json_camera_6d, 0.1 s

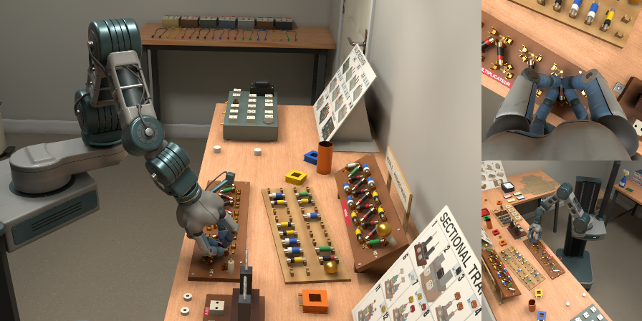R -46 190 1306, 40 71 58, -23 69 -68, 17, tips 0 -15 153, 12 0 152, 0 21 156, -22 0 157. Base. Camera 794, 1 -90 -44
{"arm": {"position": [-0.046, 0.190, 1.306], "rotation": [0.888, -0.138, -0.439, -0.229, 0.693, -0.683], "gripper": 0.017, "thumb": [0.000, -0.015, 0.153], "index": [0.012, 0.000, 0.152], "middle": [0.000, 0.021, 0.156], "ring": [-0.022, 0.000, 0.157]}, "base": [0.000, 0.000, 0.000]}

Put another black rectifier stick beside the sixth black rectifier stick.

{"arm": {"position": [-0.046, 0.186, 1.304], "rotation": [0.894, -0.130, -0.430, -0.231, 0.688, -0.688], "gripper": 0.021, "thumb": [0.000, -0.019, 0.155], "index": [0.018, 0.000, 0.154], "middle": [0.000, 0.023, 0.156], "ring": [-0.023, 0.000, 0.157]}, "base": [0.000, 0.000, 0.000]}
